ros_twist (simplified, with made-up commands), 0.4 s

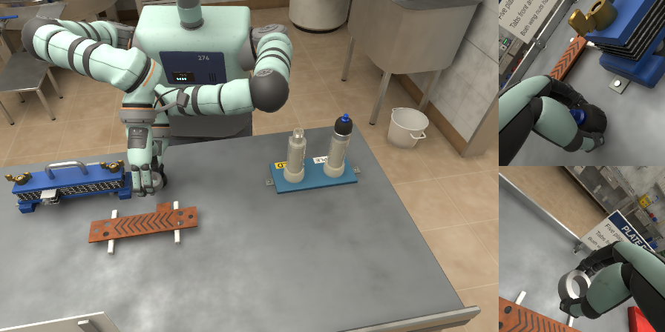R 618 3 202, 0 0 -100, 100 0 0, 37, tips 13 14 104, 18 63 105, 4 64 105. L 452 -61 18, 0 0 -100, -100 0 0, 38, tips 13 -13 104, 18 -65 106, 4 -63 106. Base. Camera 1053 225 711, -69 -5 -72, -6 100 -1

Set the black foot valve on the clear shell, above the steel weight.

right_twist: {linear: {x: 0.000, y: 0.000, z: 0.000}, angular: {x: 0.00, y: 0.00, z: 0.00}}
right_gripper: {position: 0.023}
right_thumb: {thumb_x: 0.000, thumb_y: 0.000, thumb_z: 0.000}
right_index: {index_x: 0.000, index_y: 0.000, index_z: 0.000}
right_middle: {middle_x: 0.000, middle_y: 0.000, middle_z: 0.000}
left_twist: {linear: {x: 0.000, y: 0.000, z: 0.000}, angular: {x: 0.00, y: 0.00, z: 0.00}}
left_gripper: {position: 0.022}
left_thumb: {thumb_x: 0.000, thumb_y: -0.015, thumb_z: -0.002}
left_index: {index_x: 0.000, index_y: 0.011, index_z: -0.002}
left_middle: {middle_x: 0.000, middle_y: 0.005, middle_z: -0.002}
cmd_vel: {linear: {x: 0.000, y: 0.000}, angular: {z: 0.000}}
